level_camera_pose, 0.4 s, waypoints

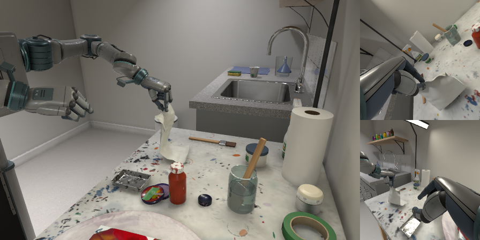R -260 205 587, 26 73 63, 95 -30 -5, 9, tips 15 28 122, 15 67 123, 6 37 87, -9 32 78, -19 32 71. L -58 287 841, 25 97 6, -94 23 24, 0, tips 14 -41 123, 19 -51 120, 7 -33 71, -8 -29 64, -17 -31 57. Camera 476, -1 37 93, 100 2 0
R435551397526573563595470495009t500500500i500500500m500500500r500500500l500500500 L485572460525597506406523524000t500500500i500500500m500500500r500500500l500500500

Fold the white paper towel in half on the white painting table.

R435551397526573563595471494008t500499500m500500501r500499499l500500501 L475580462528596505406526524000t503485494i501508497m501500499r499499499l501500501
